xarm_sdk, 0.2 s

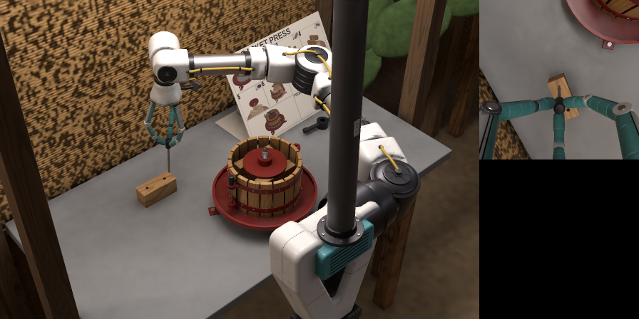R 683 -51 189, 4 4 -100, -63 78 1, 11, tips 0 -12 199, 11 6 199, -10 6 199. Base. Camera -600 707 1422, 59 -46 -66, -63 -78 -1
arm.set_servo_cartesian([682.6, -51.3, 188.9, 179.7, 3.0, -140.9])
arm.set_gripper_position(52)
arm.move_thumb(0.0, -11.7, 198.7)
arm.move_index(10.5, 6.3, 198.9)
arm.move_middle(-9.9, 5.6, 199.1)
base.move(0.0, 0.0, 0.0)

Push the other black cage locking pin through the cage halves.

arm.set_servo_cartesian([670.0, -76.8, 197.6, 179.7, 2.5, -143.4])
arm.set_gripper_position(0)
arm.move_thumb(0.0, -2.7, 195.7)
arm.move_index(-2.6, -0.7, 193.5)
arm.move_middle(3.4, -2.0, 193.6)
base.move(0.1, -0.1, 0.0)
